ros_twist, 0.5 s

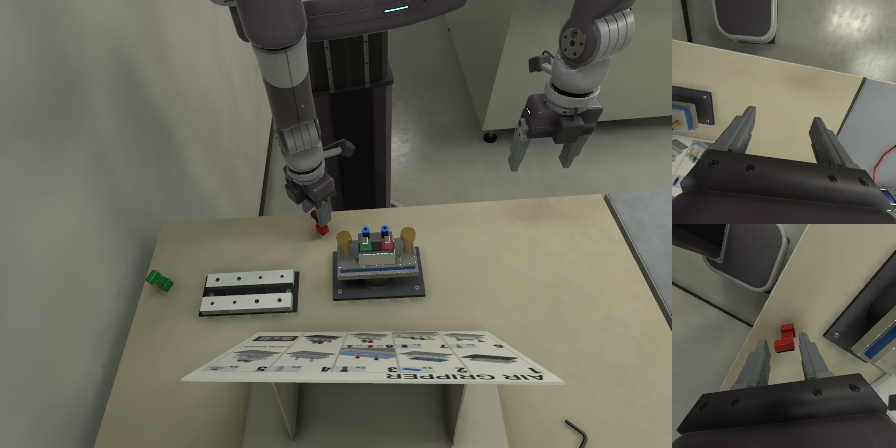R 326 -126 65, -1 0 -100, 81 59 0, 41. L 386 279 192, 1 0 -100, 12 99 0, 76. Base. Camera 837 -75 719, -59 -2 -81, 11 99 -10

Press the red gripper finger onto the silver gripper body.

right_twist: {linear: {x: 0.001, y: 0.000, z: -0.017}, angular: {x: -0.02, y: 0.00, z: 0.00}}
right_gripper: {position: 0.038}
left_twist: {linear: {x: 0.000, y: 0.000, z: 0.000}, angular: {x: 0.00, y: 0.00, z: 0.00}}
left_gripper: {position: 0.076}
cmd_vel: {linear: {x: 0.000, y: 0.000}, angular: {z: 0.000}}
